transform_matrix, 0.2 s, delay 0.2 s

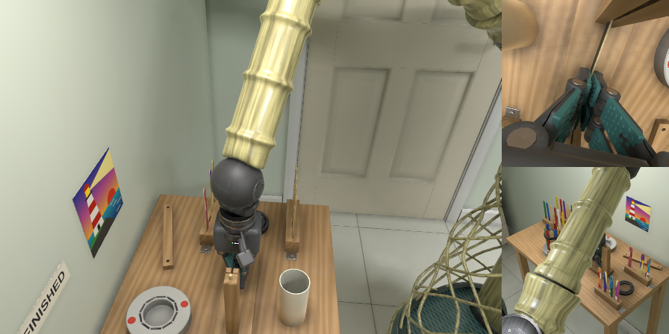R 784 -137 58, 0 0 -100, 89 -46 0, 1. Base. Camera 952 330 691, -30 -74 -60, -93 38 0
matrix: 0.464 0.886 0.001 0.784 0.886 -0.464 0.004 -0.137 0.004 0.000 -1.000 0.058; gripper: 0.001
base: 0.000 0.000 0.000

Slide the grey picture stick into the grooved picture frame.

matrix: 0.462 0.887 0.006 0.783 0.887 -0.462 0.003 -0.137 0.005 0.004 -1.000 0.050; gripper: 0.000
